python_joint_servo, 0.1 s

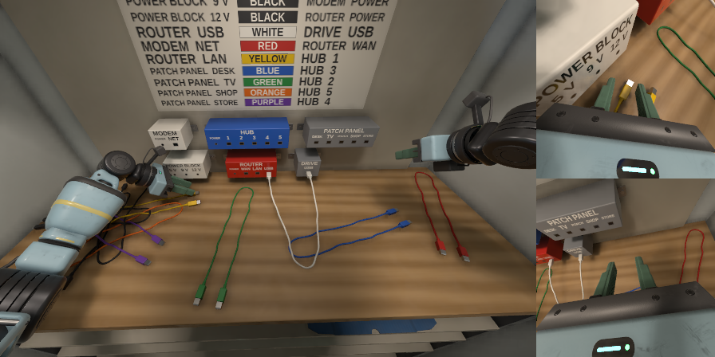R joints 126 71 -94 115 62 -57 48, 586 -351 223, 76 7 -64, 9 -100 -1, 34. L joints 72 31 -24 65 77 -77 -53, 667 273 34, 35 -63 -70, -86 -50 2, 37. Torso joints 434. Base. Head 0 40. Camera 184 0 485, 76 0 -64, 0 -100 0
right.servo_j([2.201, 1.244, -1.649, 2.013, 1.085, -1.001, 0.841])
right.gripper.move(0.034)
left.servo_j([1.253, 0.550, -0.427, 1.133, 1.351, -1.342, -0.927])
left.gripper.move(0.037)
torso.move(0.434)
base.move(0.000, 0.000, 0.000)
head.move(0.000, 0.701)

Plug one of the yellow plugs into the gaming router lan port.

left.servo_j([1.263, 0.518, -0.438, 1.062, 1.356, -1.335, -1.002])
